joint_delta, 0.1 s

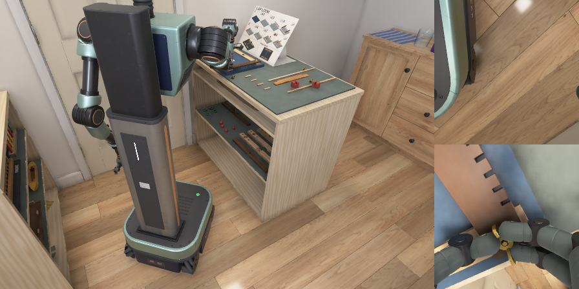R joints 55 -8 54 -5 -108 166, 658 -166 844, 1 0 -100, -95 -32 -1, 3, tips 0 -14 129, 12 2 128, -12 9 132. L joints -32 4 66 0 -35 -89, 80 286 368, 0 6 -100, 3 100 6, 126, tips 0 75 145, 12 -74 147, -12 -74 147. Torso joints 618. Base. Camera -848 -499 1480, 75 20 -62, 26 -97 0

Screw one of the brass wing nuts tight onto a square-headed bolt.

R501500498500501500502t500498500i500502500m500502500 B500500500
